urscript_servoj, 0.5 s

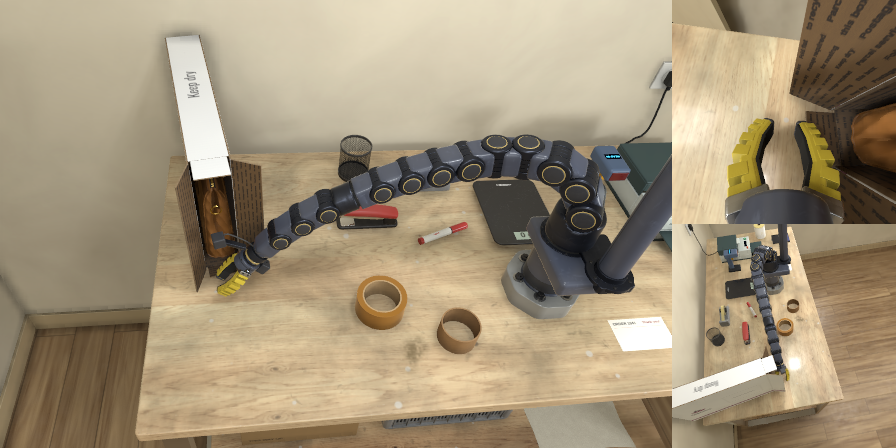R joints 30 33 -17 4 -3 8 1, 696 -39 919, 67 7 -74, 6 -100 -4, 26. Camera 604 670 1878, -12 -66 -74, -99 11 7
servoj([0.5282, 0.5720, -0.2899, 0.0738, -0.0529, 0.1404, 0.0173])
rq_move(181)

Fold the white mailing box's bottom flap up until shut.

servoj([0.5425, 0.5724, -0.2935, 0.0681, -0.0477, 0.1471, 0.0047])
rq_move(183)
